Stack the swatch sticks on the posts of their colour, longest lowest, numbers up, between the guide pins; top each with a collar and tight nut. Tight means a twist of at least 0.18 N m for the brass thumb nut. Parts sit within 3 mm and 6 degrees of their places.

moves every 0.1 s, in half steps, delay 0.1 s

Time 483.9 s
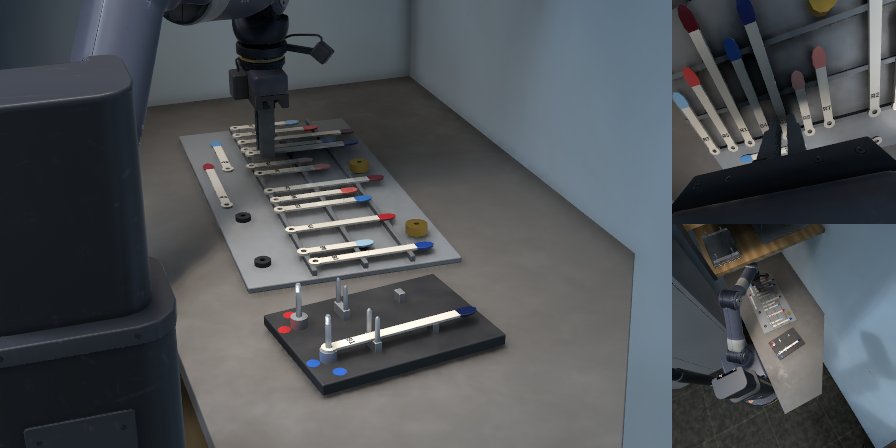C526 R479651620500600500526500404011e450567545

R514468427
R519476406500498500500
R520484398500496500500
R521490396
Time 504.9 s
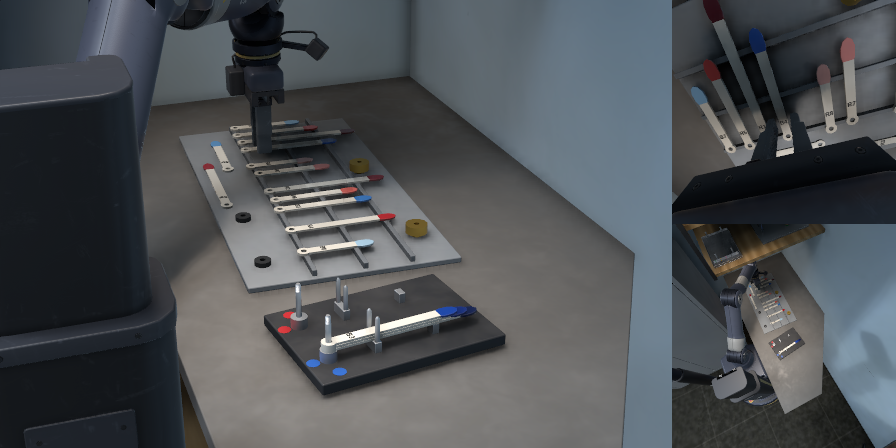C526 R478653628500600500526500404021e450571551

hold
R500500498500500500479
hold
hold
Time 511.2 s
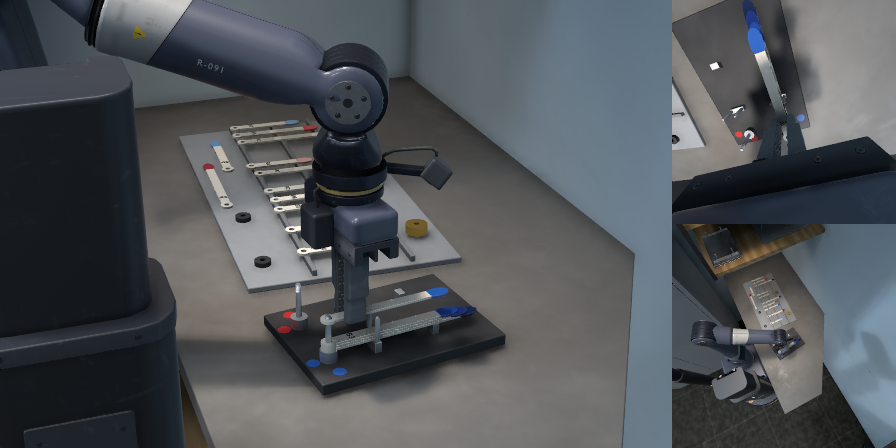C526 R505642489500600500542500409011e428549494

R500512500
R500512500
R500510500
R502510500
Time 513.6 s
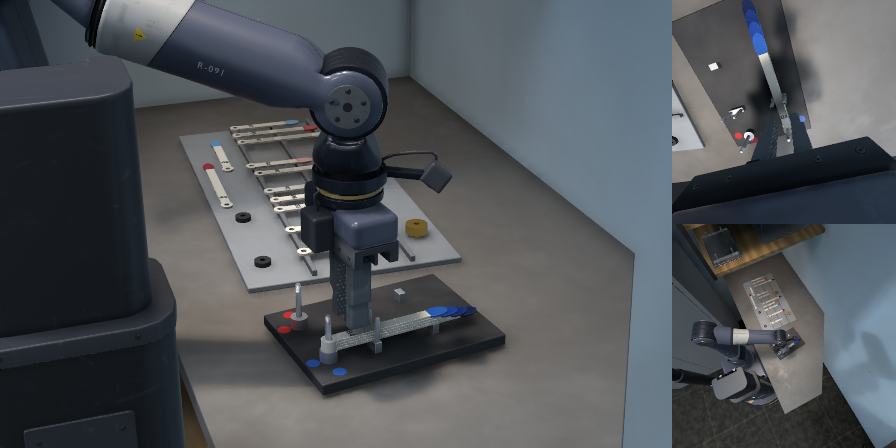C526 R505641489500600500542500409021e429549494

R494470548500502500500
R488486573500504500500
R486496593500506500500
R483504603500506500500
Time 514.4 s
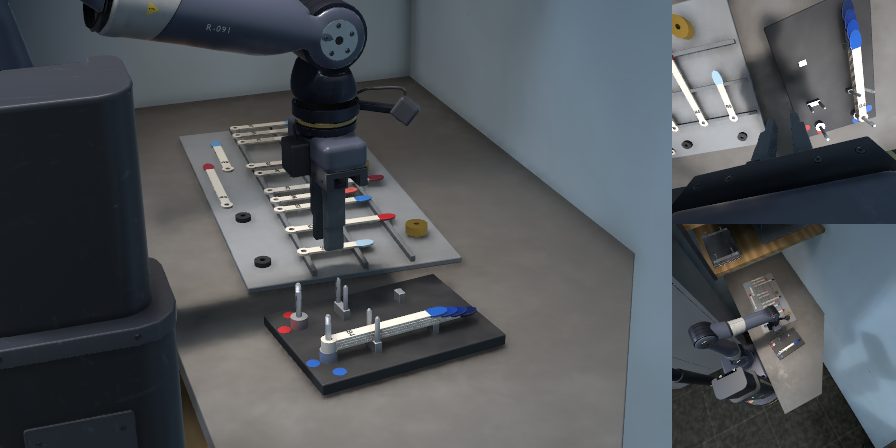C526 R499638524500600499536499407021e427549492

R483516605502508500500
R483514607502508500500
R483512607502506500500
R483512605502506500500
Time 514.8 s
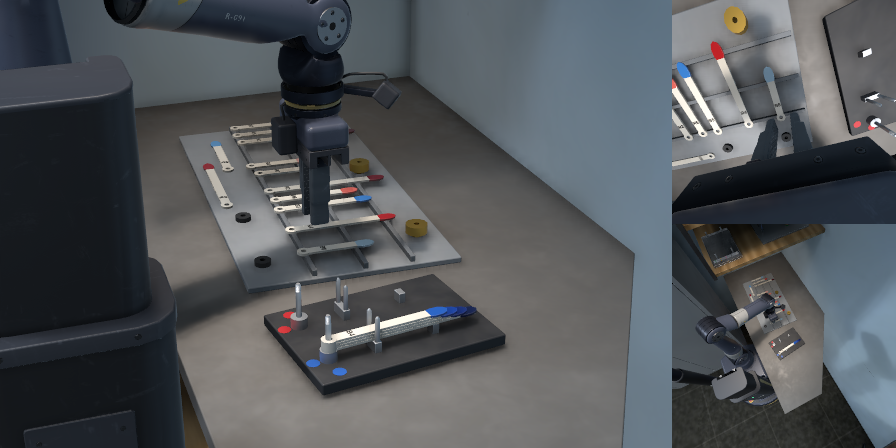C526 R496641547500600499531499405021e435549497

R484512601502506500500
R486510591502504500500
R487510579502504500500
R490510563
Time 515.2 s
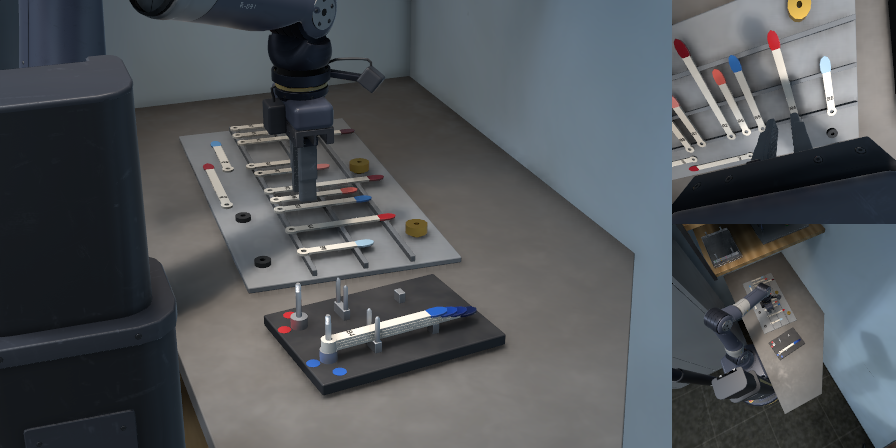C526 R493643567500600499527499404021e442550508

R494510548
R496510528
R497508514
R499506504
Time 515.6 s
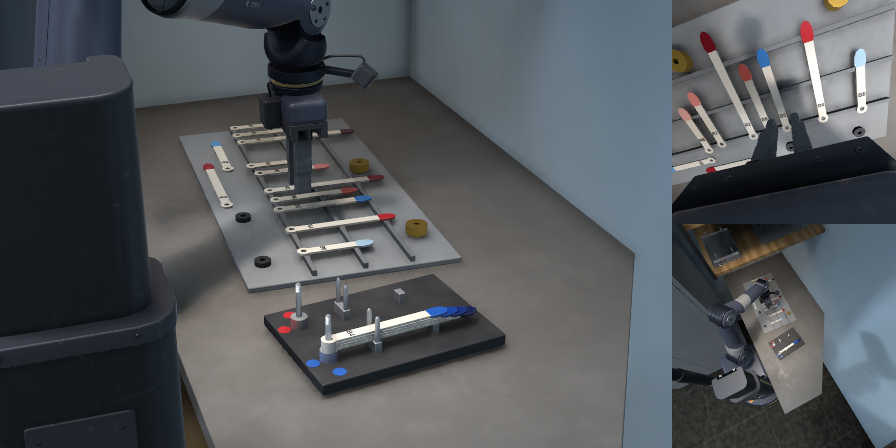C526 R492646576500600500527500404021e446552515

hold
R500500500
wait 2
R498510500
R496522499
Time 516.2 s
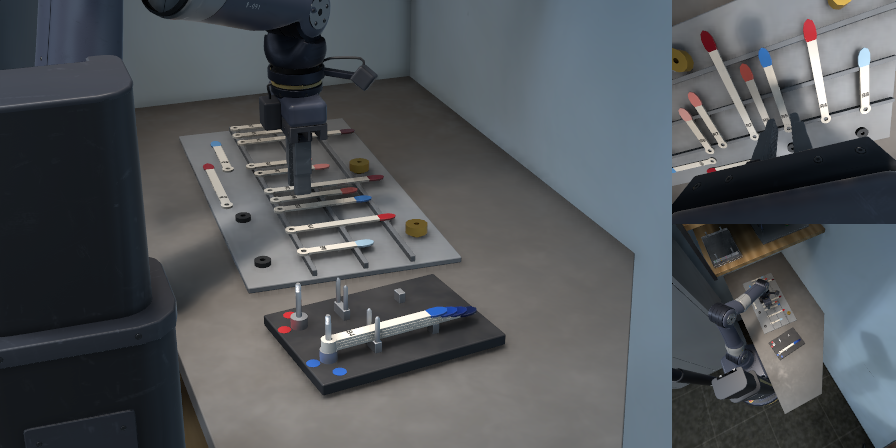C526 R492646577500600500527500404021e446552515

R495526497
R496524499
R498518500
R500512500
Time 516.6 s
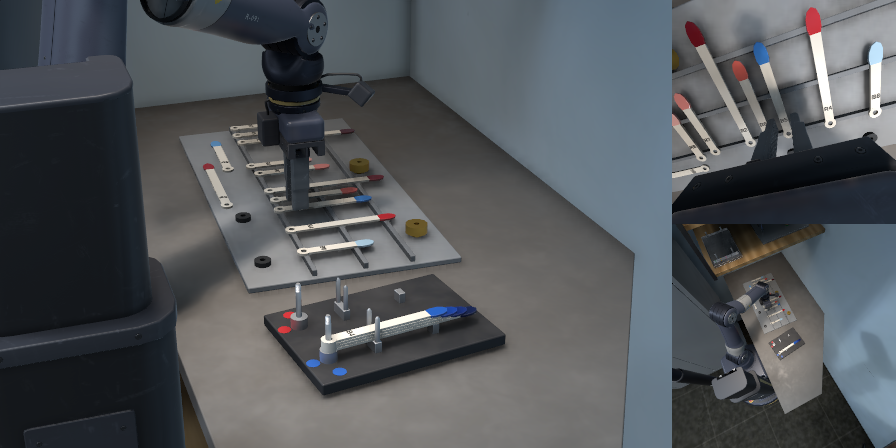C526 R491652576500600500527500404021e447553517

hold
hold
R500500500500500500479
hold
hold
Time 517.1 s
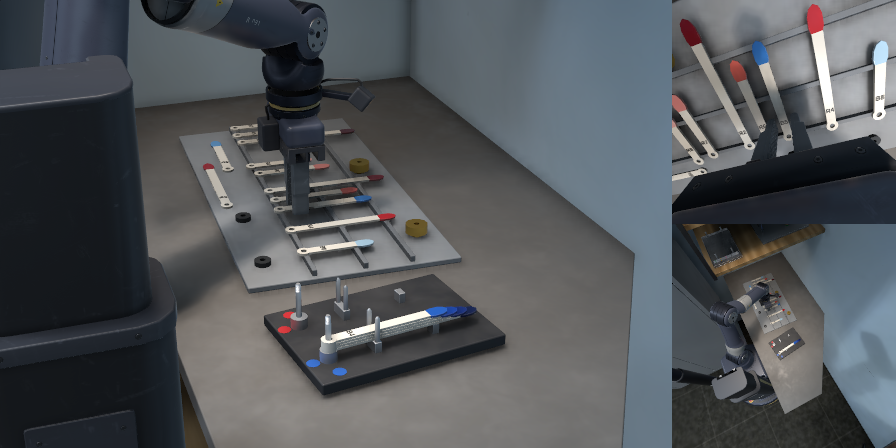C526 R491653576500600500527500404020e447553517

hold
hold
hold
R500486498
R499472494
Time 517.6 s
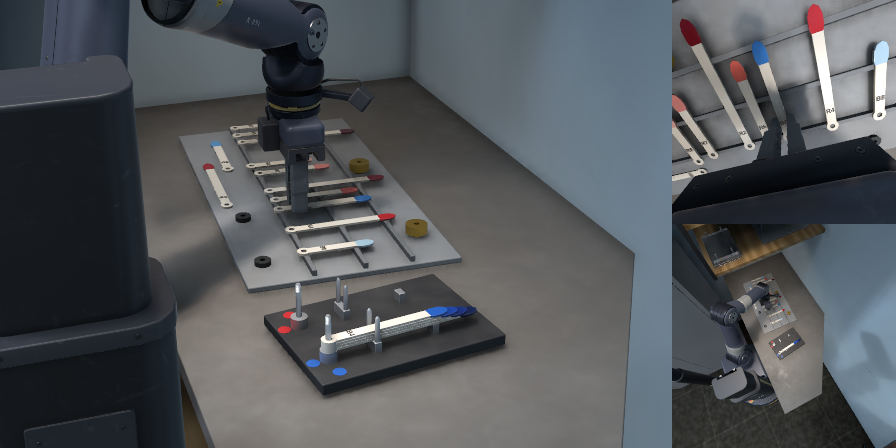C526 R491653576500600500527500404011e447553517

R503462478
R507458459
R513466431500498500500
R516476407500496500500
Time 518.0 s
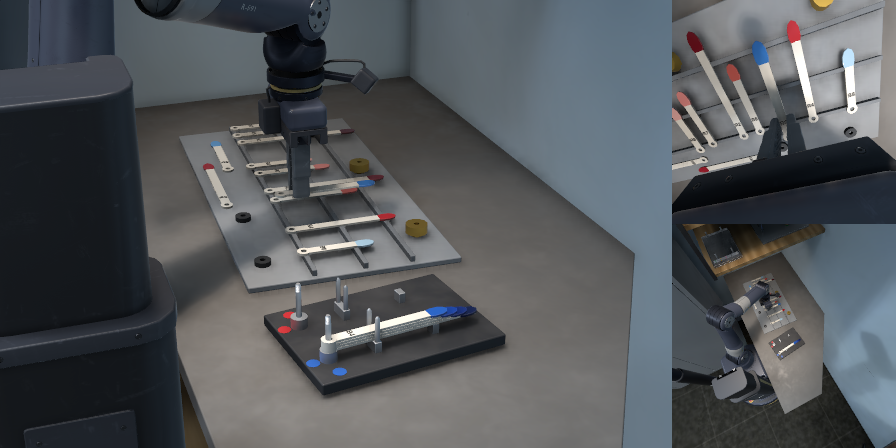C526 R492645570500600500527500404011e444551512

R517484397498494500500
R517488393498492500500
R520490392498492500500
R520488392498494500500
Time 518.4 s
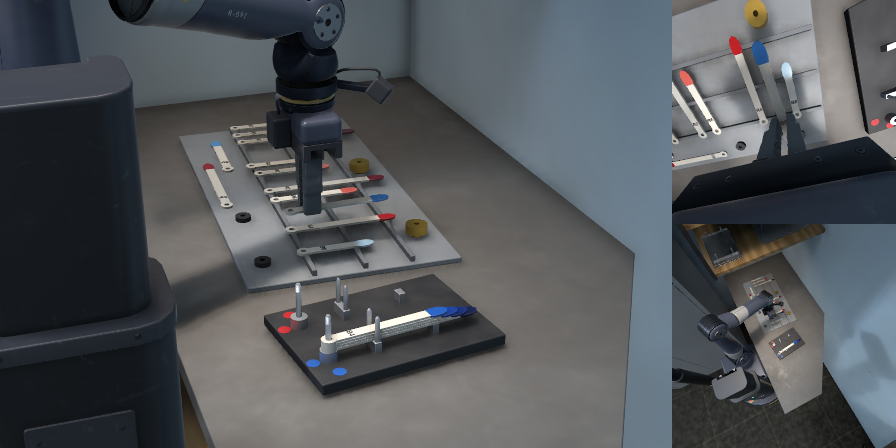C526 R495641548500600501532501405011e437549500

R519486394498494500500
R519486394498492500500
R519484394498492500500
R520482392498494500500
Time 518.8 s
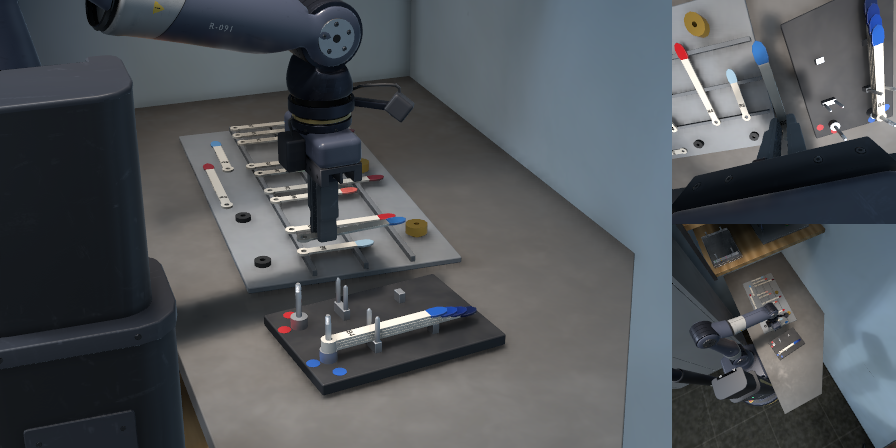C526 R499638525500600501537501407011e428549493

R518486391498494500500
R518492398498494500500
R516498407496494499500
R514502419
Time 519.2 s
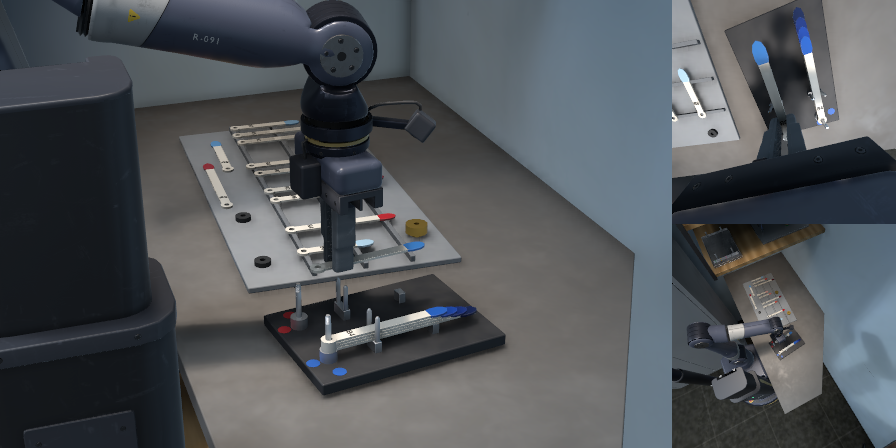C526 R503636502500600501541501409011e424549493

R512510435498498502500
R510516453
R508518475
R502514492
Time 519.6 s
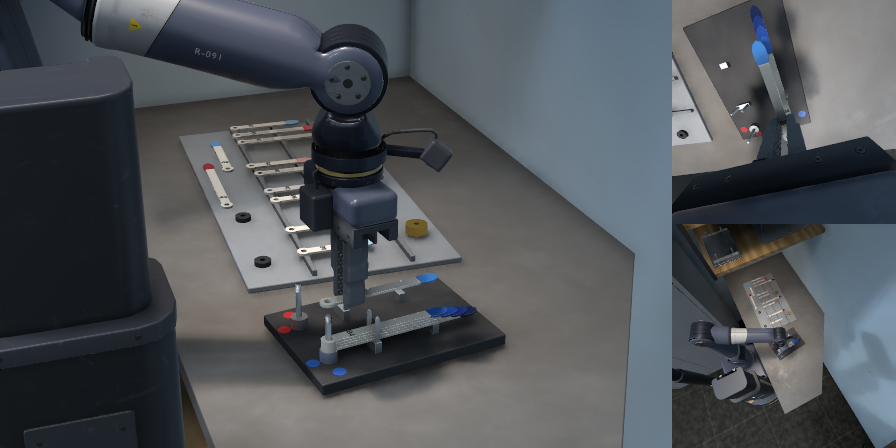C526 R505638489499600500542501409011e426549494

R500508500
hold
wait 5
R500502500
R500504500
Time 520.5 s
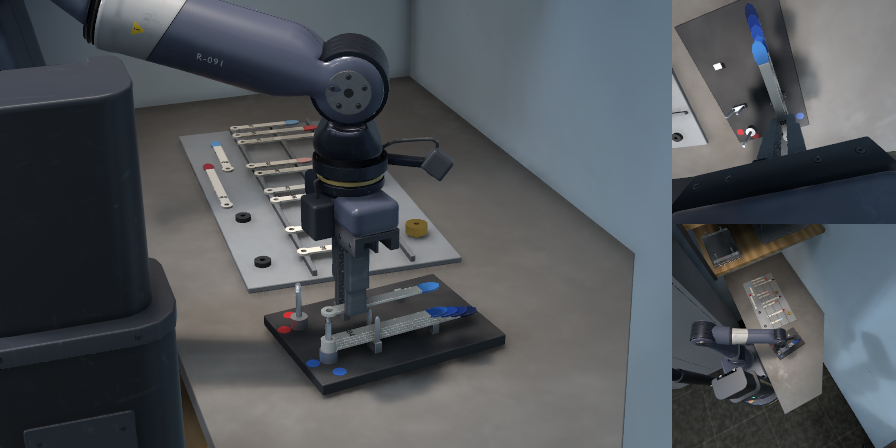C526 R505640489500600500542500409011e427549494

R500506502
R500508502
R500510500
R500512500
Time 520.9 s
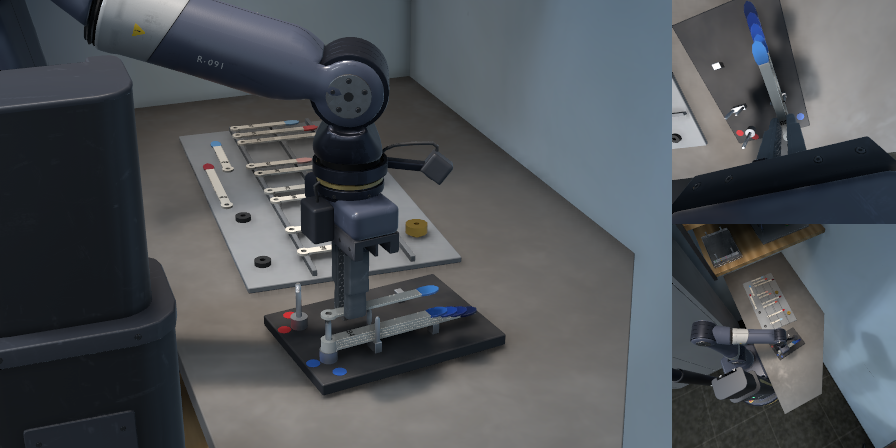C526 R505641489499600500542500409011e428549494

R500512500
R500512500
R500512500
R500510500
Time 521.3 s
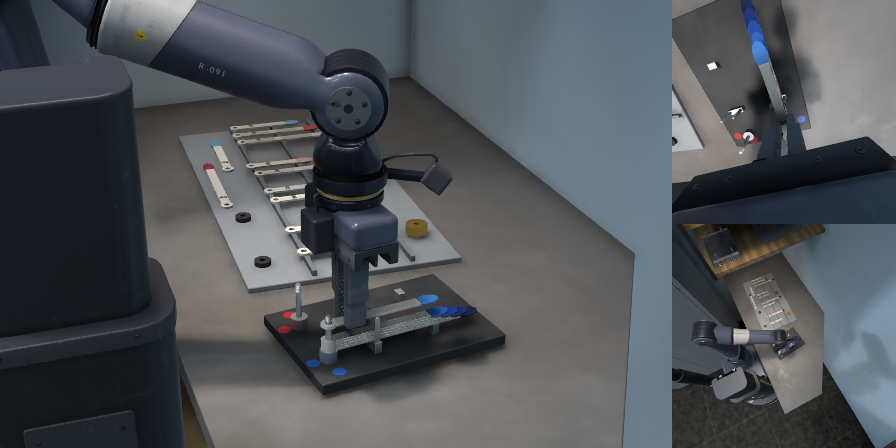C526 R505644489499600500542500409011e429549494

R502510500
R502512500
R500512500
R500508500
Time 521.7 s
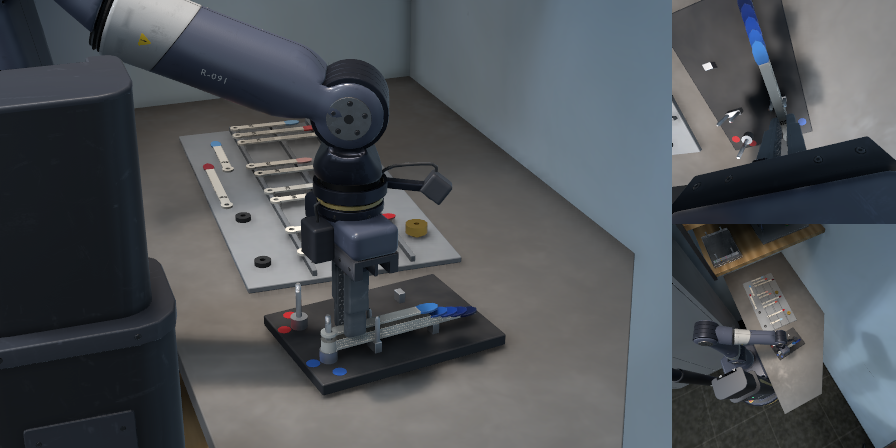C526 R505646489499600500542500409011e430549494

hold
hold
R500502500500500500510
hold
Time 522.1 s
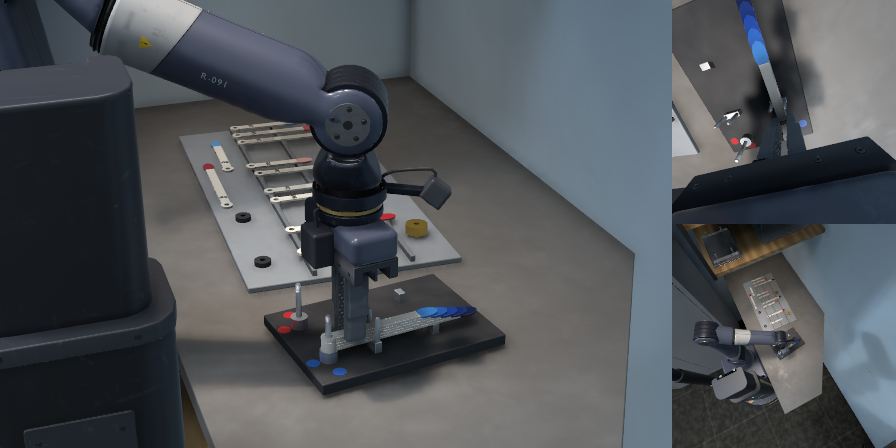C526 R505647489500600500542500409011e431549494

hold
hold
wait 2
R500486502
R500474502
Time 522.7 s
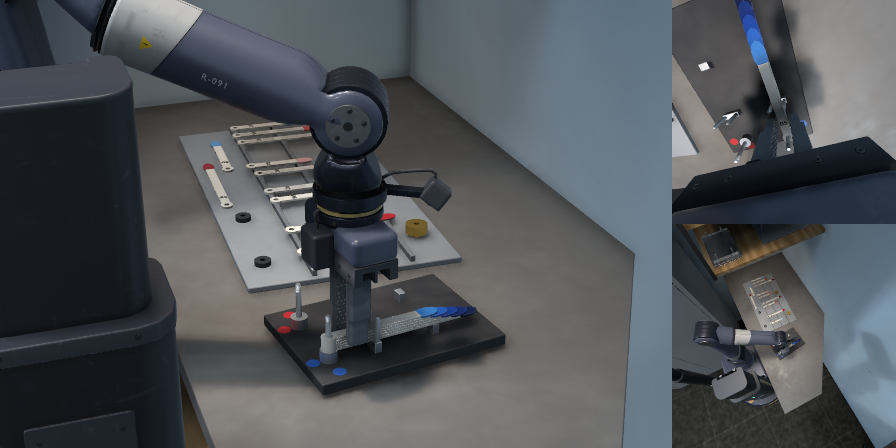C526 R505647489500600500542500409021e431549494

R499460504
R500454508
R494460529
R488474555
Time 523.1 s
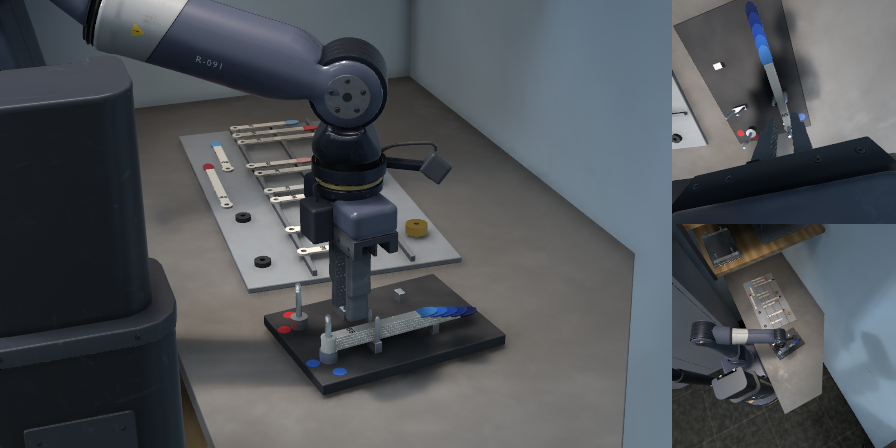C526 R505640490500600500542500409021e427549494

R483486578500502500500
R481494594500504500500
R477498604
R477502605502502500500
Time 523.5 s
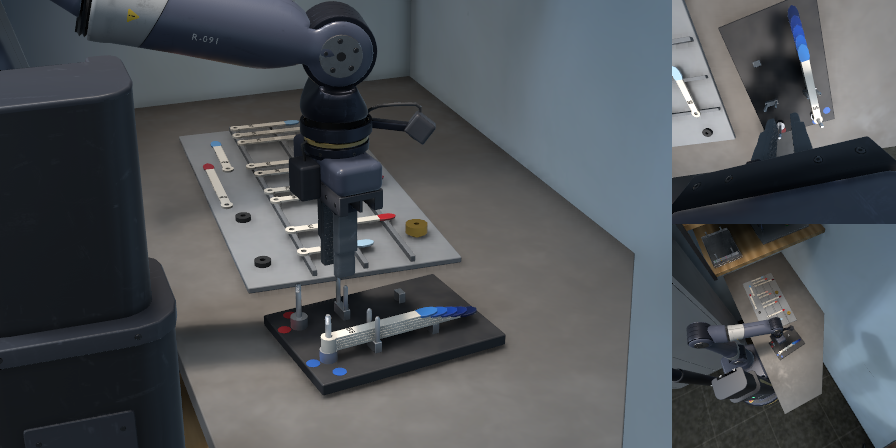C526 R501636505500600499541499409021e423549493

R477506605502504500500
R478506608502504500500
R479508606502504500500
R476510607502504500500
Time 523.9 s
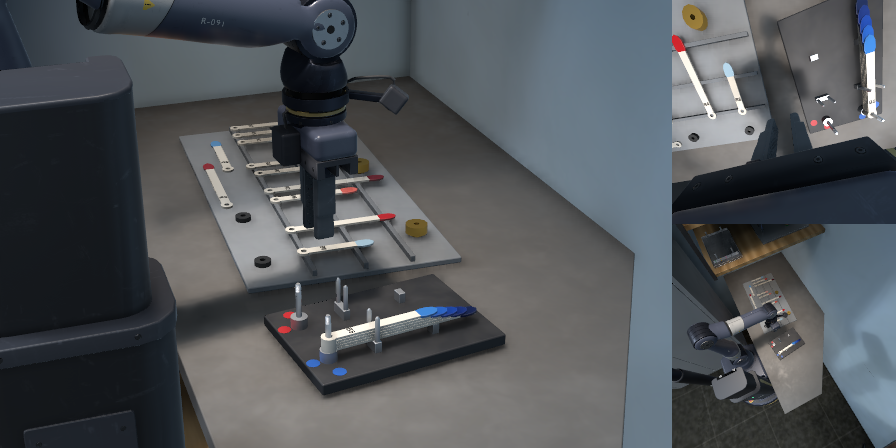C526 R497636528500600499539499408021e427549492

R476512607502504500500
R479512604502504500500
R479512606502504500500
R477512605502504500500
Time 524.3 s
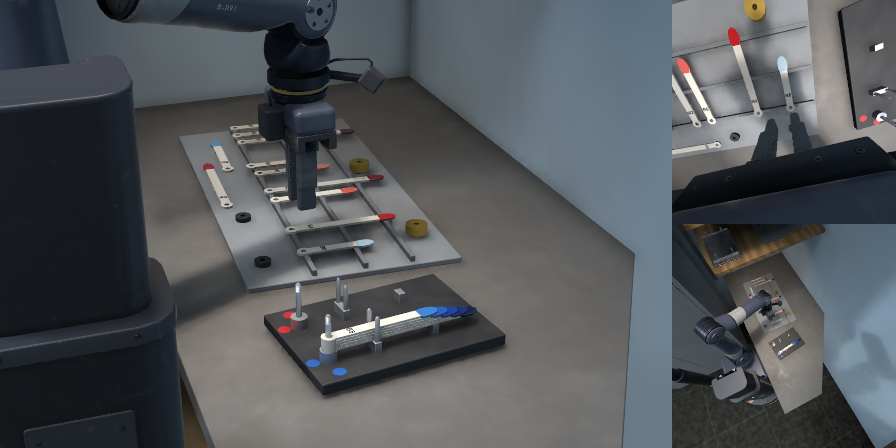C526 R492639551500600499536499407021e435549498

R476510607502504500500
R477508605502504500500
R479508604502504500500
R479508606502504500500
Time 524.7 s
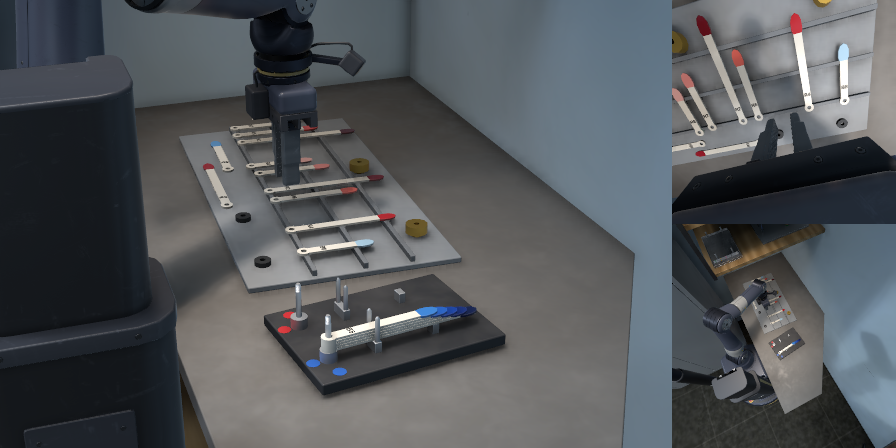C526 R487641574500600499533499406021e442551510

R479508606502504500500
R477508605502504500500
R477508605502504500500
R477508605502504500500
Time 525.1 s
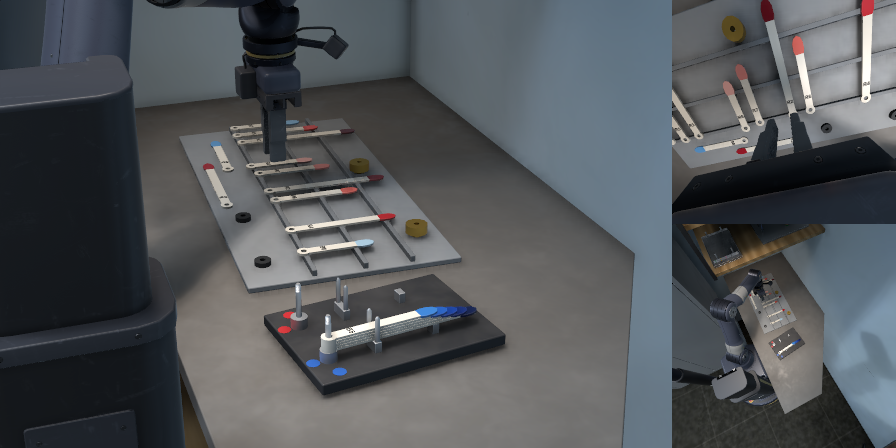C526 R483642597500600499530499405021e447556526

R478506602
R480506598500502500500
R483506588500504500500
R484508574
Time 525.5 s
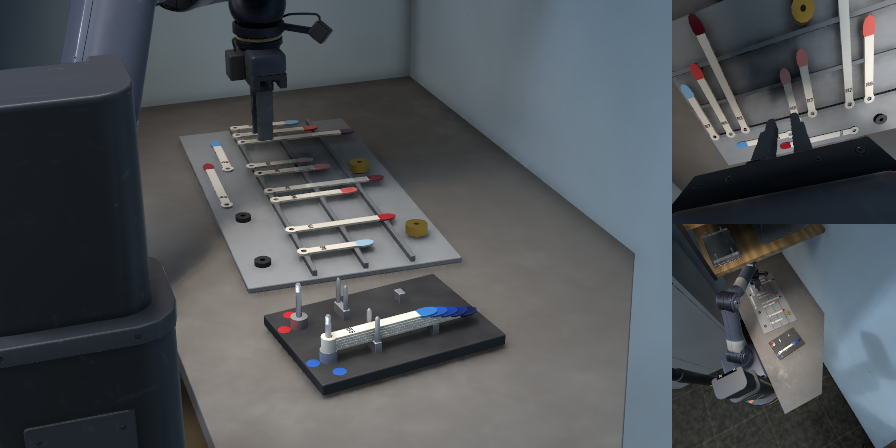C526 R478643619500600499528499404021e449565543

R487508561
R490508547
R494506527
R497506514
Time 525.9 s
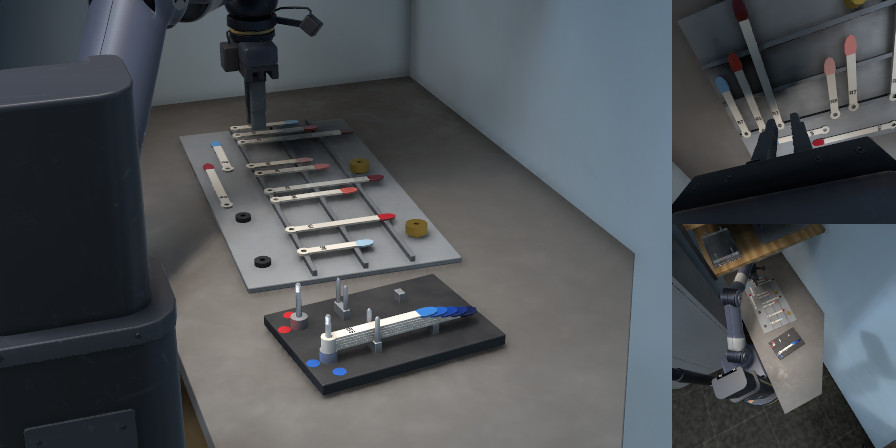C526 R476645633500600499527499404021e450574555

R499502506
hold
hold
R500500498
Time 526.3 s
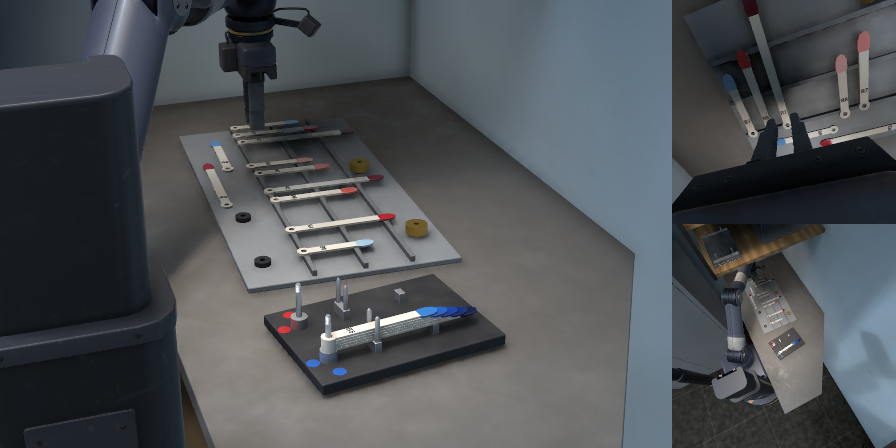C526 R475646635500600499527499404021e450576556

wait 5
R499496496
hold
hold
hold
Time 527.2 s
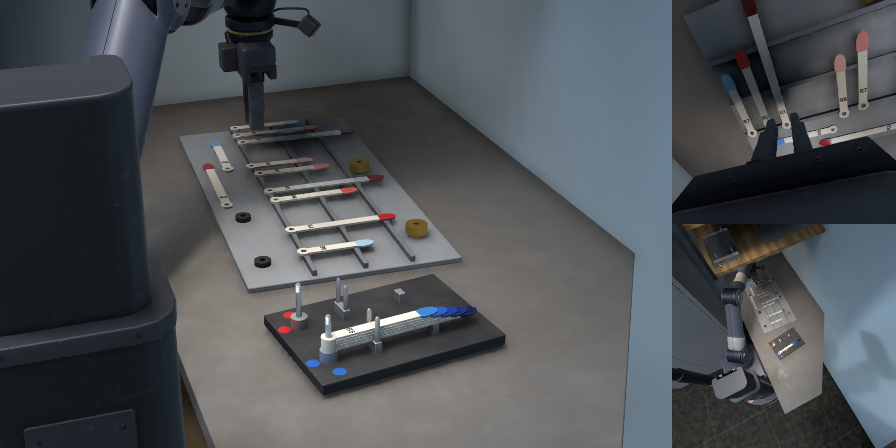C526 R475646635500600499527500404021e449575556

R502510498
R504520499
R504526499
R502524498
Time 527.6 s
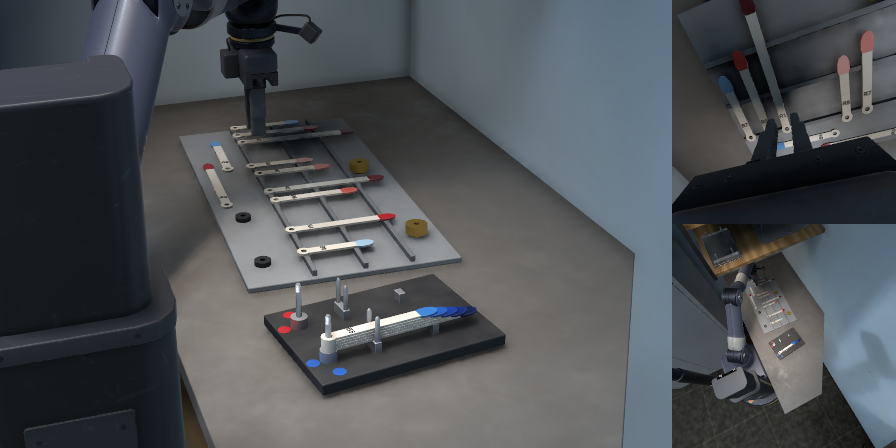C526 R476649635500600499527499404021e450576556

R502518498
R500510498
hold
hold
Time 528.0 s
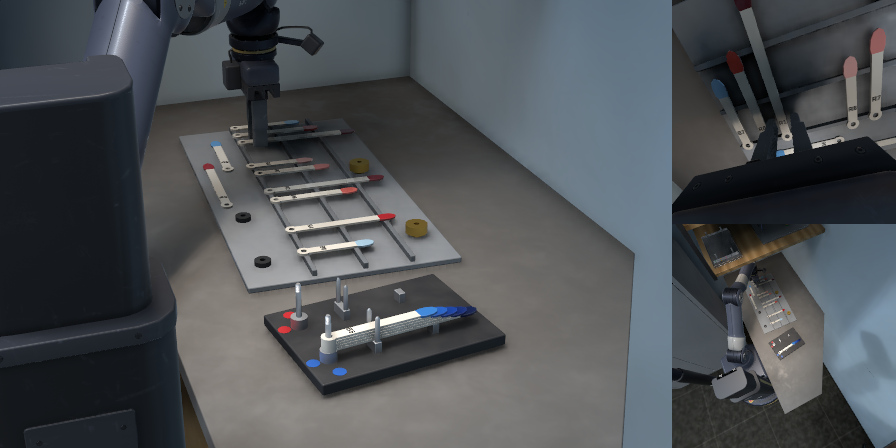C526 R476653635500600499527499404021e450577557

R500498498502500500479
hold
hold
hold
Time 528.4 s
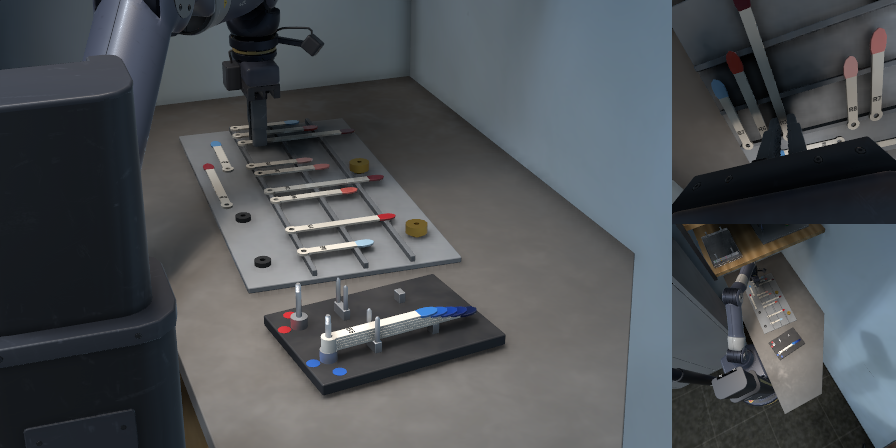C526 R476653635500600500527500404012e450576557

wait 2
R498488498
R499474494
R503464476
R508460455
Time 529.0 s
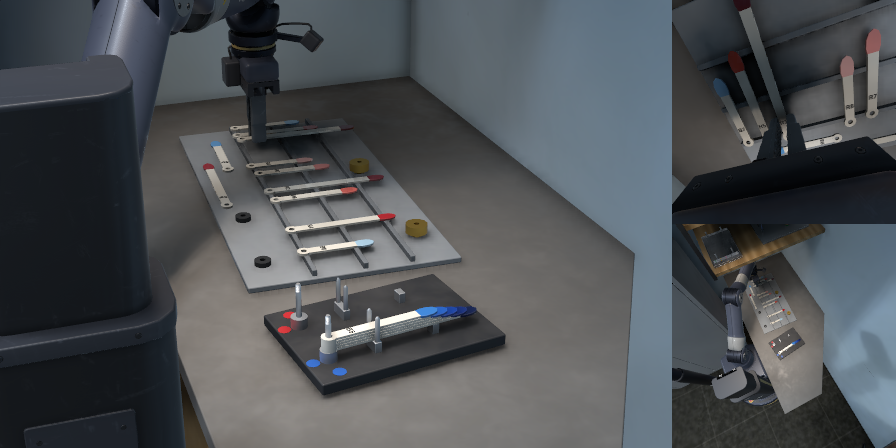C526 R476650635500600500527500404011e450575556

R514466427500498500500
R516476409
R518484400498498500500
R518488398498496500500
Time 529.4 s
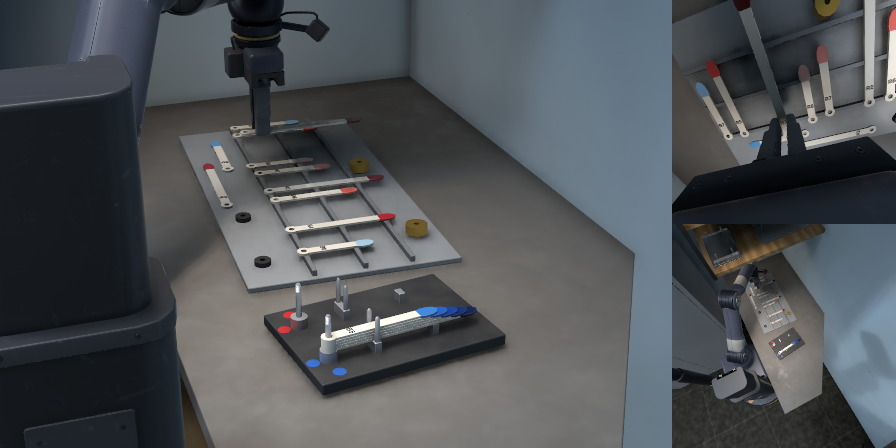C526 R478644621500600501528501404011e449565544

R518492398500496500500
R519492396500496500500
R519492396498496500500
R518492398498496500500
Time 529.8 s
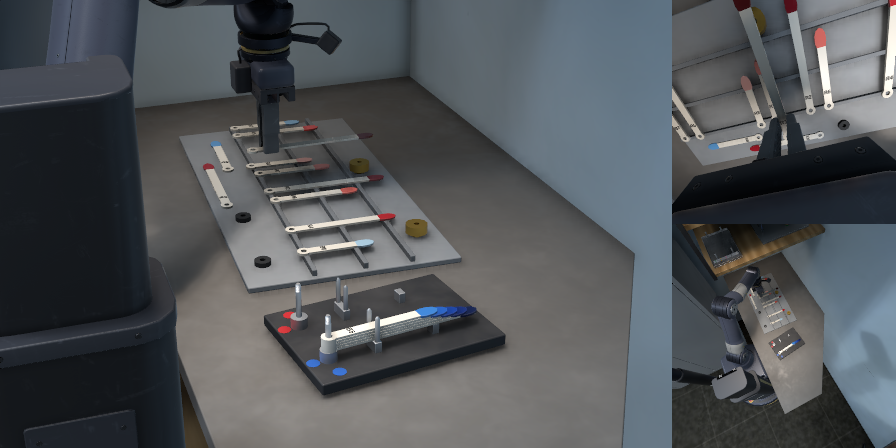C526 R482642598500600501530501405011e446556526

R517492395498494500500
R518490398
R518490398498496500500
R518492398498496500500
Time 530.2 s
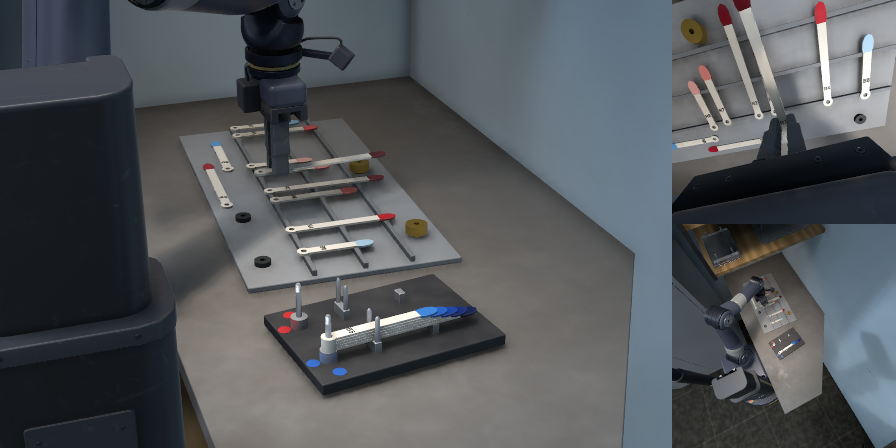C526 R485640576500600501534501406011e442551510

R518492400498494500500
R518492398
R519492396500496500500
R518492398498496500500
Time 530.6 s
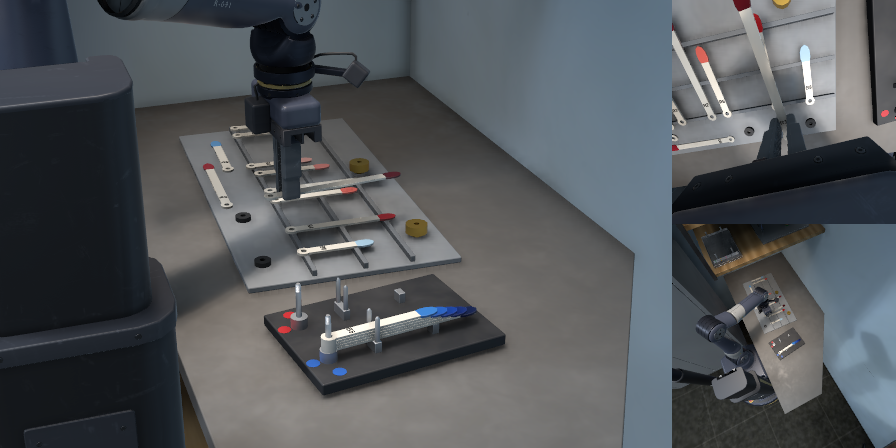C526 R489639553500600500537500407011e434549497

R520492398498496500500
R520492398498496500500
R520492400498496500500
R519492404
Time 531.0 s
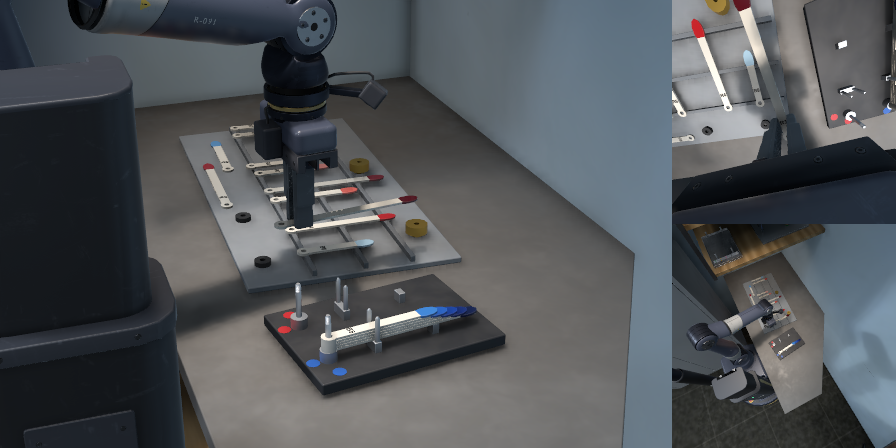C526 R493637531500600501540501408011e425549490

R517494414498498500500
R514498425498498500500
R511500441
R510504455
